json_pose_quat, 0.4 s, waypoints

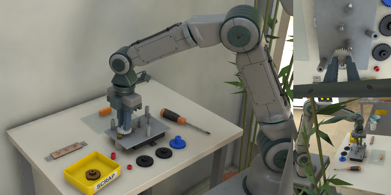R 442 282 927, 0 1 -100, -99 -15 0, 15. Camera -422 875 1617, 68 -54 -49, -61 -79 2
{"arm": {"position": [0.442, 0.282, 0.927], "rotation": [0.001, -0.757, 0.653, 0.004], "gripper": 0.015}}

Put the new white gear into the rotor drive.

{"arm": {"position": [0.442, 0.281, 0.917], "gripper": 0.000}}
